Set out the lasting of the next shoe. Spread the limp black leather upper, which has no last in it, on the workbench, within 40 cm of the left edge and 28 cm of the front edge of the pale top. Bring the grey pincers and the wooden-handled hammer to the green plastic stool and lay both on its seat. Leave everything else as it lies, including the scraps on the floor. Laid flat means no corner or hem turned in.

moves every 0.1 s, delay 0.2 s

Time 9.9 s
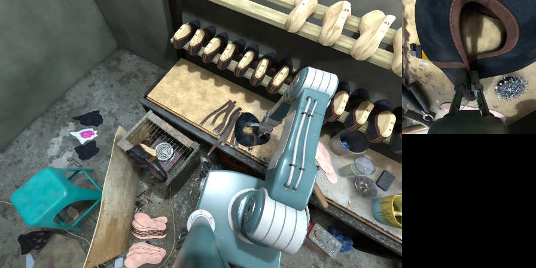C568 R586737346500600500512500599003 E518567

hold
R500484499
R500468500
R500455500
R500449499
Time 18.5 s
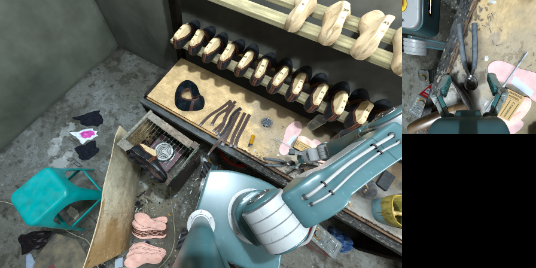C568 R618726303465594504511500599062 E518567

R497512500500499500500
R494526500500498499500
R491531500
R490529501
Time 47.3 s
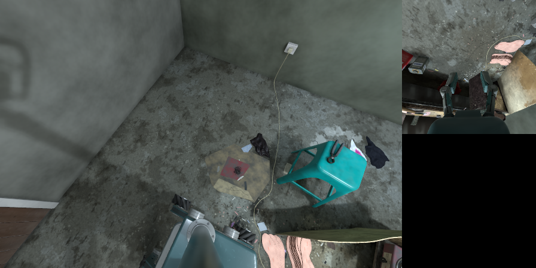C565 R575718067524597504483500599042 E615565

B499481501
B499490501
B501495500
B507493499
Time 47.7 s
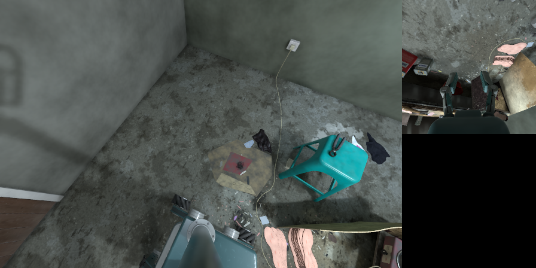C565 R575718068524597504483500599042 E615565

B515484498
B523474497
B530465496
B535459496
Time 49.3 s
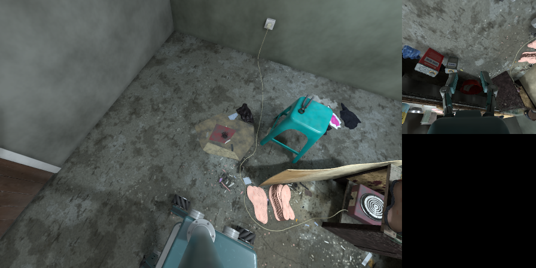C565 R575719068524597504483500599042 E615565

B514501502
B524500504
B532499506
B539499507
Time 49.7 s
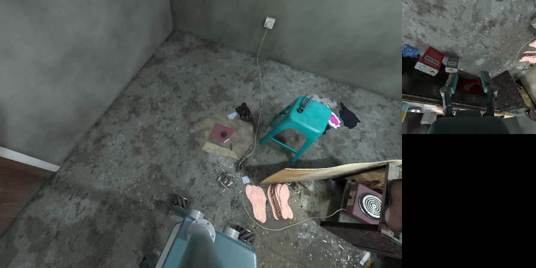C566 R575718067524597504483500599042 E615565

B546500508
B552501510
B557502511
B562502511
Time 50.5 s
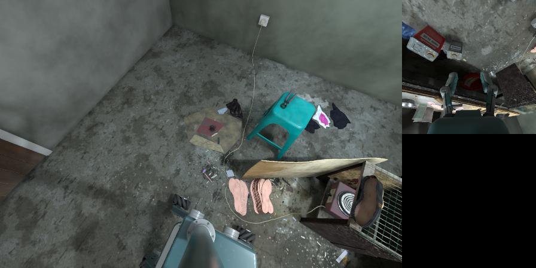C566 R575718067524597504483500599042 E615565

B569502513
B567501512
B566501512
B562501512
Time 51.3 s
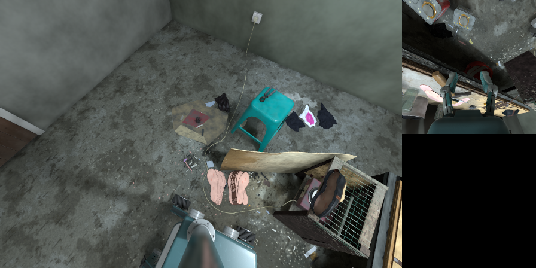C566 R575718067524597504483500599042 E615565

B532501506
B523500505
B515500503
B507500501
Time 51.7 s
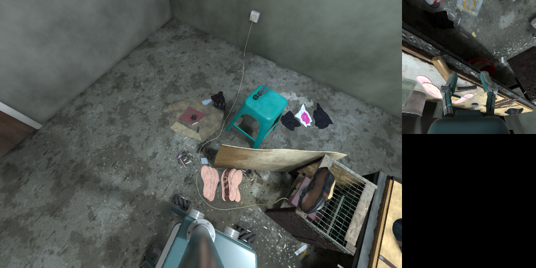C566 R575718067524597504483500599042 E615565

B507499502
B517498507
B534496512
B547495515
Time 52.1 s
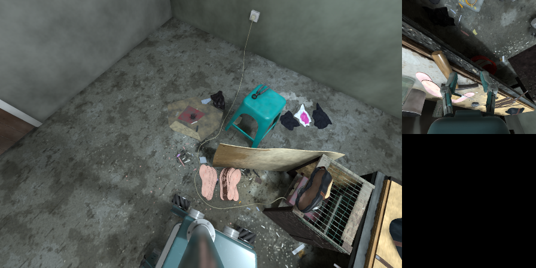C566 R575718066524597504483500599042 E615565

B555494518
B557494520
B555494519
B547495516
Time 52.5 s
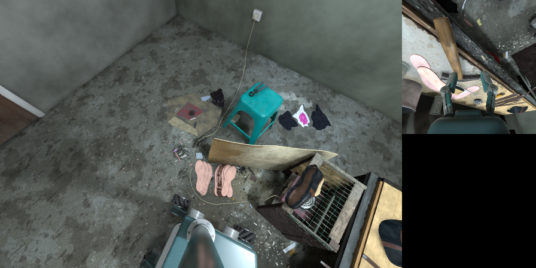C566 R575718067524597504483500599042 E615565

B537496513
B523498509
hold
hold
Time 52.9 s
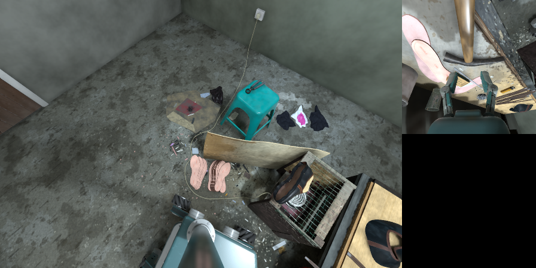C566 R575718067524597504483500599042 E615565

hold
hold
hold
R499510500
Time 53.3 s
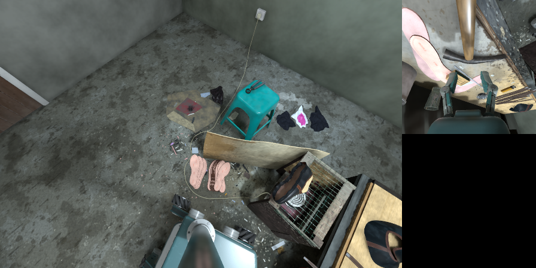C566 R575718067524597504483500599042 E615565

R499524500
R499534501
R500536501
R502535502500499500500
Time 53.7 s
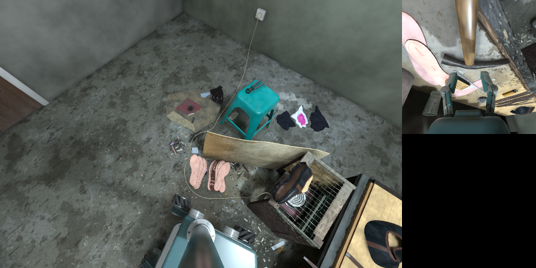C566 R575728066524597504483500599042 E615565

R505529502500499500490
R508522502
R510515502
R510508502
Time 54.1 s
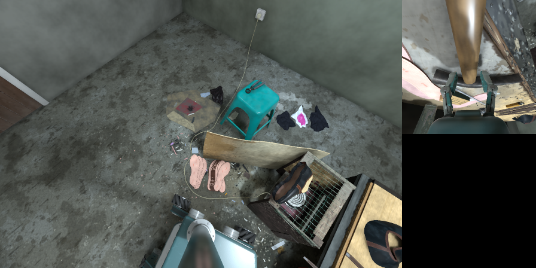C566 R577741067524597505482499598033 E615565

R508502502
R504499502
hold
hold
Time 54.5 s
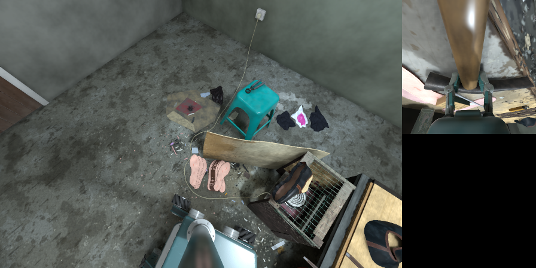C566 R580744067524597505482500598032 E615565

R500498501500500500468
hold
hold
hold
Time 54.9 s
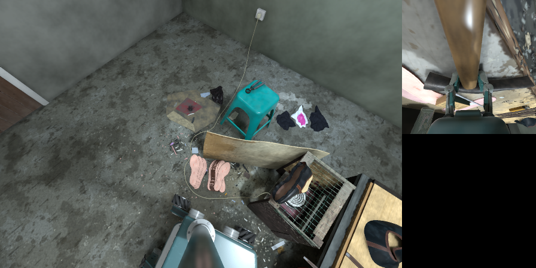C566 R580744067524597504483500598027 E615565

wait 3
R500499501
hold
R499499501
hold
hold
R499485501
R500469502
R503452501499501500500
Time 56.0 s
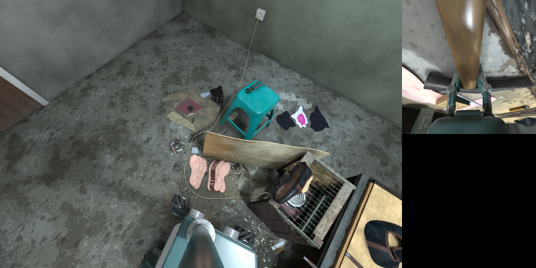C566 R580744068524597505482499598026 E615565

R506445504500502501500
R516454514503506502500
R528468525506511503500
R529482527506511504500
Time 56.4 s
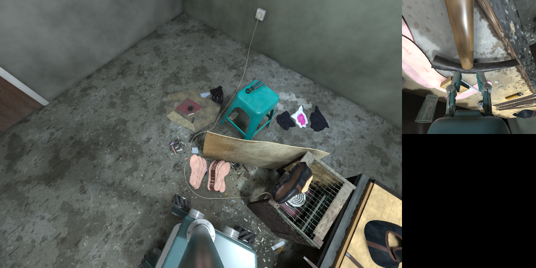C566 R582725069523597504486499599017 E615565

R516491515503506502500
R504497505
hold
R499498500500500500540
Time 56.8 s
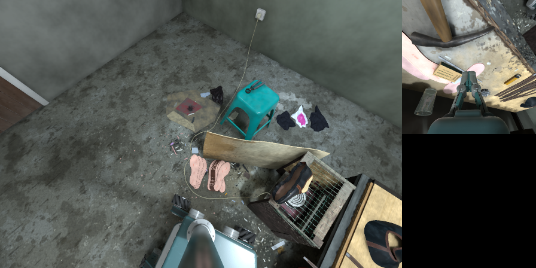C566 R591718077520598508498493600000 E615565

R493501495499498499540
R484505487498496498540
R475508481497493498532
R469510477496492498500
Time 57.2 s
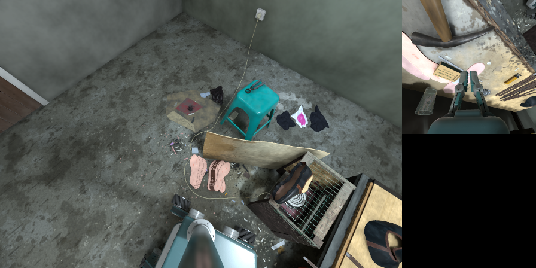C566 R589719076521597507496494600019 E615565

R471509480496493498500
R479506486497495498500
R488503492498497499500
hold
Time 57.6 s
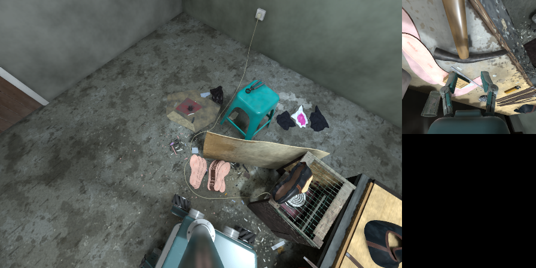C566 R578723068523597505486498599042 E615565

R499498500
R500498501500500500500
hold
R498507500500499500500
R494519498500498500500
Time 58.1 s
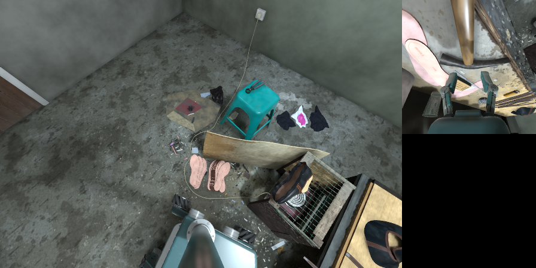C566 R576725066524597504483500599042 E615565

R495529499
R501532501500499500490
R506529502
R509522502
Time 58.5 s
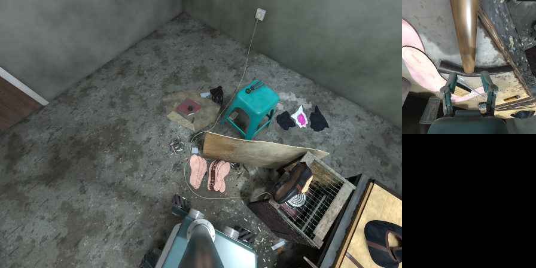C566 R574734065524597505481499598042 E615565

R510514503
R509506503
R507500502
hold
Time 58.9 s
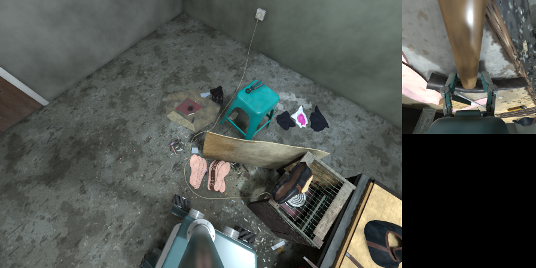C566 R578744066523597505481499598042 E615565

hold
R500498500499500500468
hold
hold
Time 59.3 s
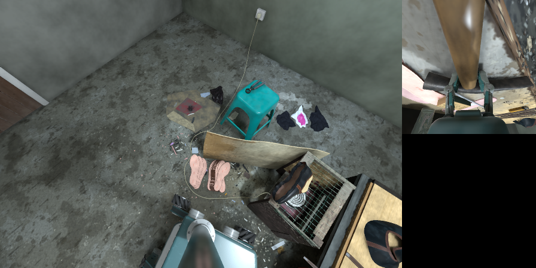C566 R579744066523597505481500598031 E615565

hold
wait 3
R500496501
R500484501
R500468500
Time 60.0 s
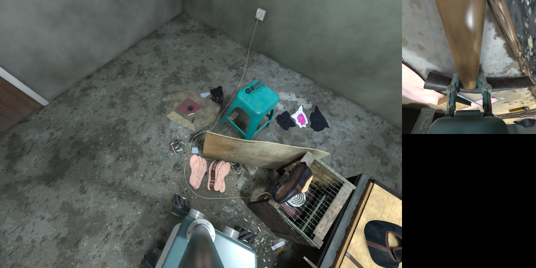C566 R579744066523597504481500598026 E615565

R502453500500501500500
R505446504501502500500
R516452514503506501500
R528464525505511503500
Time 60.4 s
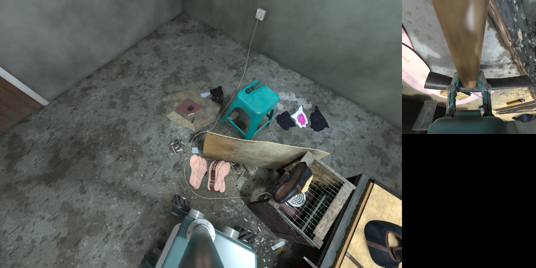C566 R580733066523597504482500598026 E615565

R537477533506514505500
R539485535507515505500
R537489538506516505500
R536489539505516505500
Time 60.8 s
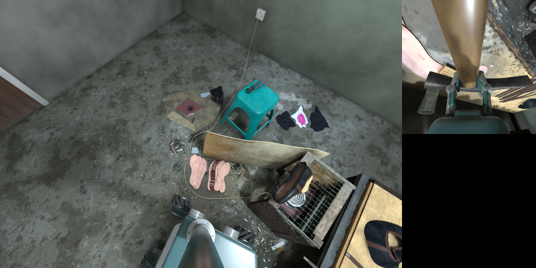C566 R593718078519598508499492600026 E615565

R534489541505516506500
R533489542504516506500
R531489542503516506500
R528490543503516507500
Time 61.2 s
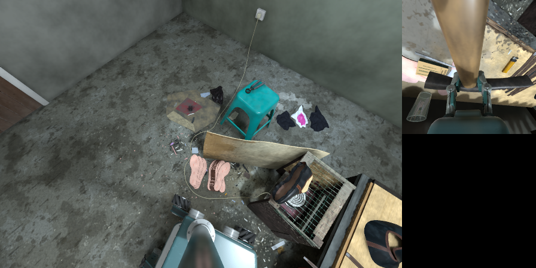C566 R608715095513598512525485596026 E615565

R526490544502517507500
R525490544501517506500
R522490545501517506500
R520489546500517507500
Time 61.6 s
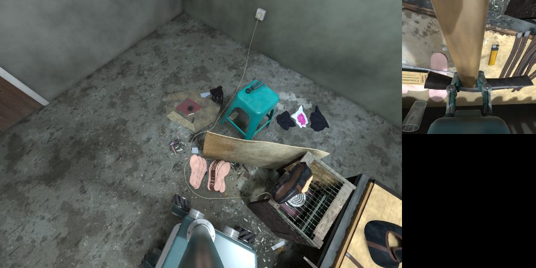C566 R620712114506599513549486586026 E615565

R519489545499516507500
R517490546498516506500
R515490546498517505500
R513490547497517505500
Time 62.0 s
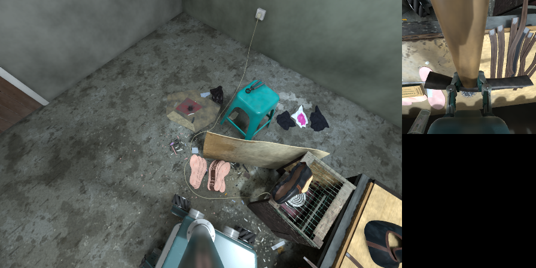C566 R628709131499599512568492573026 E615565

R511490546496517505500
R509490546496517505500
R507490546496517504500
R506490546495517503500
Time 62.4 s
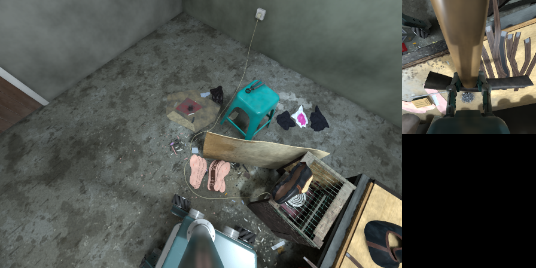C566 R635706155493600507586502550026 E615565

R504489545494516503500
R503489545494516503500
R501490545494517502500
R499490544493517501500
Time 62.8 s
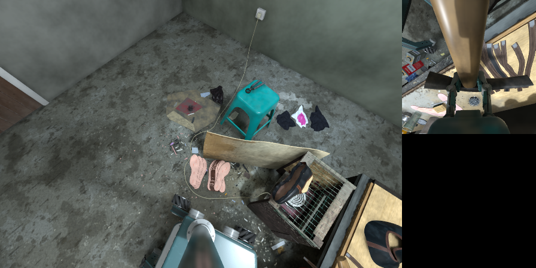C566 R637703175489599501596511526026 E615565

R497490544493517500500
R497490544493516499500
R495490543493516499500
R493490543492516498500
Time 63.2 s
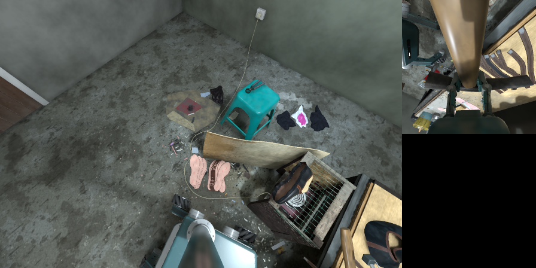C566 R637700194487599494599513500026 E615565

R492490542492516497500
R491490541493516496500
R490490539494515496500
R490491536494514496500
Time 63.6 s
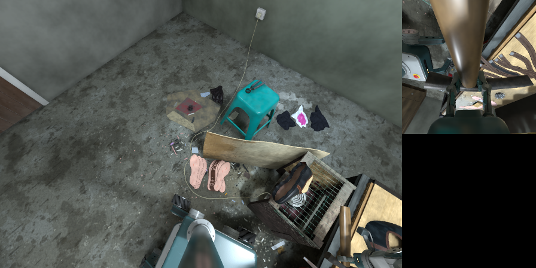C566 R635697211487598486597510477026 E615565

R492492528495511497500
R495493519497507498500
R497495509498504499500
hold
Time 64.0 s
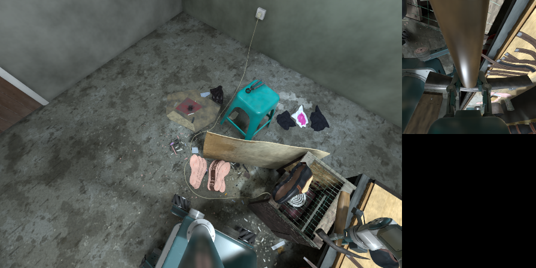C566 R631695227489597479590501457026 E615565

hold
hold
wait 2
R499496498
hold
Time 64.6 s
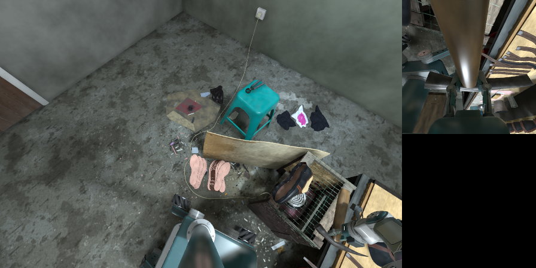C566 R630695228489597478589500454026 E615565

hold
hold
B497500500
B487502499
B471503499
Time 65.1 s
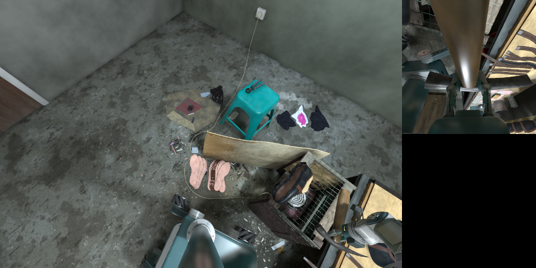C566 R630695228489597479589500454026 E615565

B457505499
B449505499
B450505499
B458504499
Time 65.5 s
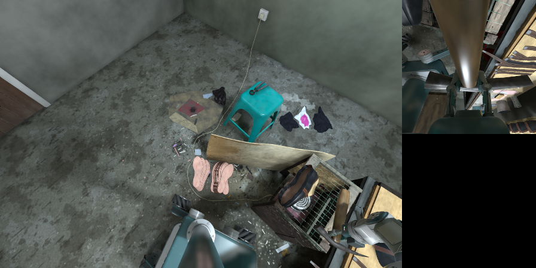C566 R630695228489597479589500454026 E615565

B473503499
B488501500
B496500500
B492500498
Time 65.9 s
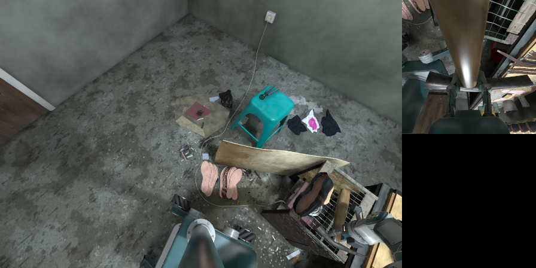C566 R630695228489597478589500454026 E615565

B482501495
B472502493
B465503492
B459503490
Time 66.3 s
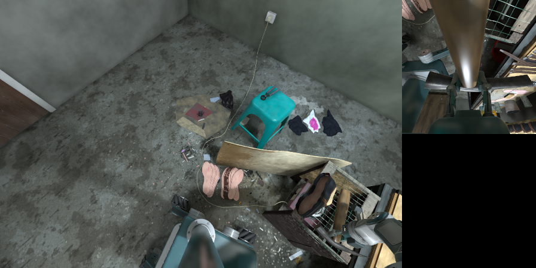C566 R630695228489597479589500454026 E615565

B453504489
B447504488
B442504486
B438504485
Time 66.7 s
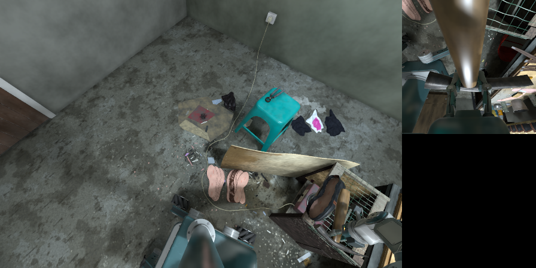C566 R630695228489597479589500454026 E615565

B436504485
B433505484
B430505483
B429506483
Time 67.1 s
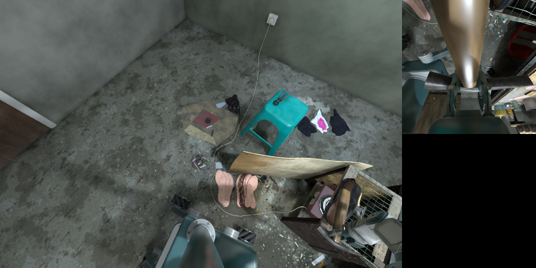C566 R630695228489597479589500454026 E615565

B430505483
B430505483
B432505484
B434505484
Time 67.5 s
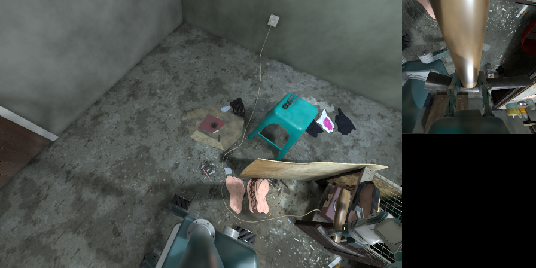C566 R630695228489597478589500454026 E615565

B438505485
B442504486
B448504488
B453503489
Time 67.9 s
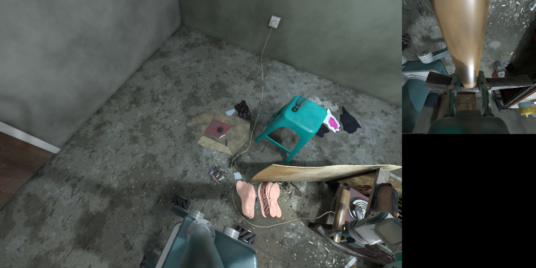C566 R630695228489597479589500454026 E615565

B459503490
B465502491
B472502493
B480501495
